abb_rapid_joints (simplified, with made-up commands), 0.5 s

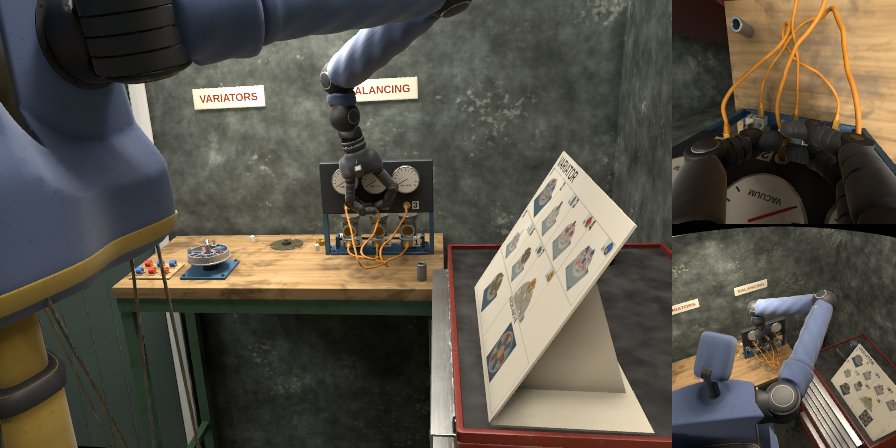R joints 98 32 -119 99 -70 -12 47, 818 -231 138, 21 -18 -96, -32 92 -24, 0, tips 0 -12 158, 15 5 160, -15 12 161. Torso joints 866. Base. Camera -548 -873 579, 83 47 -30, 47 -88 -7
MoveAbsJ [98.4,31.7,-118.9,99.1,-69.9,-12.0,46.7], v10, fine, tool0;
g_MoveTo 0.0;
Set_thumb [0.0,-12.3,158.2];
Set_index [15.2,5.5,160.2];
Set_middle [-15.2,11.6,160.8];
Set_torso [865.7];
Set_base [0.0,0.0,0.0];

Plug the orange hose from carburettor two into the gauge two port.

MoveAbsJ [99.1,31.4,-119.6,99.0,-70.2,-10.7,48.2], v10, fine, tool0;
Set_thumb [0.0,5.8,146.2];
Set_index [15.2,-9.7,150.1];
Set_middle [-15.2,-6.4,150.0];
Set_torso [863.6];
Set_base [0.2,0.2,0.1];
